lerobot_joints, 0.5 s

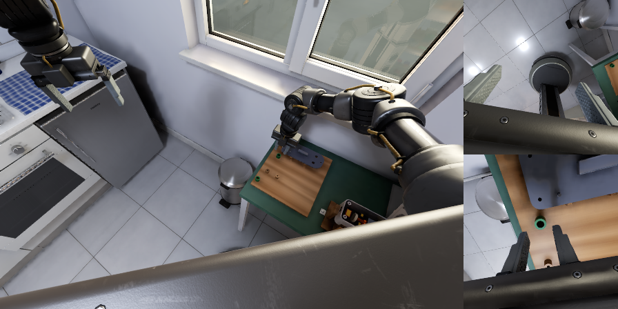R joints 70 28 -106 58 -60 -2 -14, 576 -328 72, 0 0 -100, -69 -72 0, 35. L joints 127 29 -120 100 -74 30 157, 531 252 481, 0 0 -100, 0 -100 0, 110. Torso joints 896. Base. Camera 119 -13 799, 54 -10 -84, -18 -98 0
{"right_j1.pos": 70.3, "right_j2.pos": 28.4, "right_j3.pos": -105.6, "right_j4.pos": 58.3, "right_j5.pos": -59.8, "right_j6.pos": -2.0, "right_j7.pos": -14.4, "right_grip.pos": 32, "left_j1.pos": 126.9, "left_j2.pos": 29.0, "left_j3.pos": -119.8, "left_j4.pos": 100.0, "left_j5.pos": -74.5, "left_j6.pos": 29.6, "left_j7.pos": 156.6, "left_grip.pos": 100, "t1.pos": 896.0, "forward.pos": 0.0, "left.pos": 0.0, "turn_left.pos": 0.0}

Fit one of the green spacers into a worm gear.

{"right_j1.pos": 65.4, "right_j2.pos": 23.9, "right_j3.pos": -107.2, "right_j4.pos": 47.6, "right_j5.pos": -55.0, "right_j6.pos": 0.7, "right_j7.pos": -18.8, "right_grip.pos": 32, "left_j1.pos": 127.0, "left_j2.pos": 29.0, "left_j3.pos": -119.7, "left_j4.pos": 100.1, "left_j5.pos": -74.5, "left_j6.pos": 29.5, "left_j7.pos": 156.7, "left_grip.pos": 100, "t1.pos": 896.1, "forward.pos": 0.0, "left.pos": -0.1, "turn_left.pos": 0.0}
